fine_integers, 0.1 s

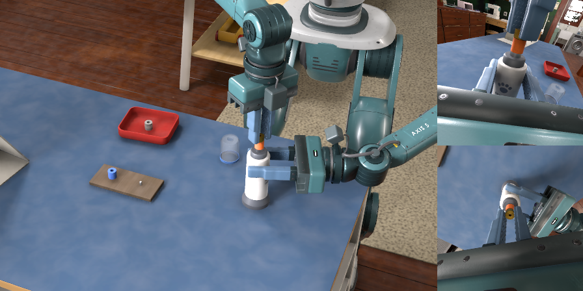R 577 -38 157, 0 0 -100, -75 66 -1, 15. L 579 -44 91, 26 -97 0, -97 -26 0, 40. Camera 1569 158 913, -76 -21 -61, -27 96 2
57701,-3785,15658,-12966,28586,-77,1485,57884,-4426,9085,13999,-10805,13968,4017

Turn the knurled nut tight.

57700,-3786,15657,-5784,30779,-41,0,57877,-4464,9090,14010,-10796,13983,90
